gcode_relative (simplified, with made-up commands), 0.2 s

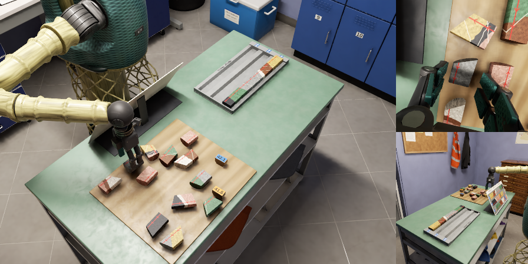R 567 -533 87, 0 0 -100, 97 -23 0, 59. Base. Camera 1223 -1081 1210, -35 54 -77, 84 54 0

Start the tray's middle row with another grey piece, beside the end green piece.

G91 G1 X0.1 Y0.5 Z-5.2
